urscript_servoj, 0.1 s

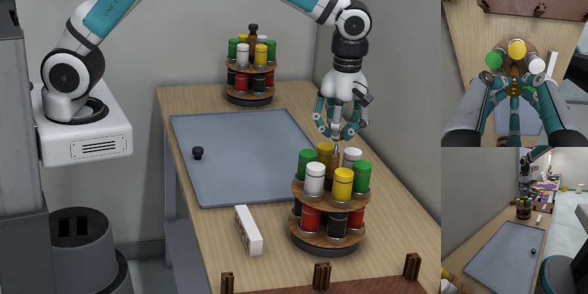R joints 29 30 85 0 65 -149, 582 -286 282, 0 0 -100, -50 87 0, 26, tips 0 -21 145, 20 -6 145, 12 16 145, -12 17 145, -20 -7 145. Torso joints 719. Base. Camera -131 -1327 873, 34 82 -46, 93 -37 3
servoj([0.5031, 0.5279, 1.4822, 0.0043, 1.1316, -2.6007])
rq_move(214)
set_thumb([0.000, -0.021, 0.145])
set_index([0.020, -0.006, 0.145])
set_middle([0.012, 0.016, 0.145])
set_ring([-0.012, 0.017, 0.145])
set_little([-0.020, -0.007, 0.145])
set_torso([0.719])
set_base([0.000, 0.000, 0.0000])

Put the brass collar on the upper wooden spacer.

servoj([0.5037, 0.5344, 1.4879, 0.0010, 1.1186, -2.6003])
rq_move(238)
set_thumb([0.000, -0.010, 0.139])
set_index([0.003, -0.003, 0.136])
set_middle([0.003, 0.004, 0.136])
set_ring([-0.003, 0.004, 0.136])
set_little([-0.003, 0.000, 0.134])
set_base([0.000, 0.000, -0.0005])
